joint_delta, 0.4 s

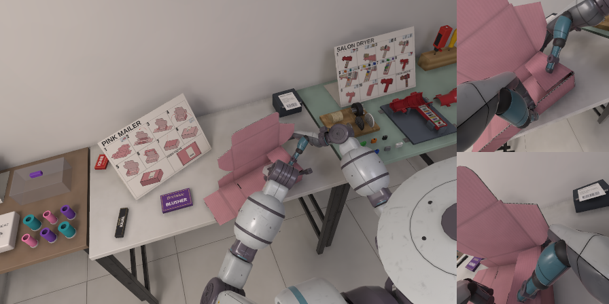R joints 39 13 -6 86 61 -71 25, 765 -77 940, -16 84 -52, 98 10 -15, 111, tips 23 -7 154, 30 123 155, 6 126 154. L joints 45 20 -43 112 12 -98 50, 633 17 915, -9 -2 -100, -99 -6 9, 0, tips 22 -48 153, 25 -65 153, 6 -63 153. Torso joints 535. Base. Camera -27 309 2029, 63 -12 -77, -31 -94 -11

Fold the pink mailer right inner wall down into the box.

R495499497505495515498501t498501500i500500500m500500500 L498500499494501503499500t504469486i503518492m501508496 B500500500
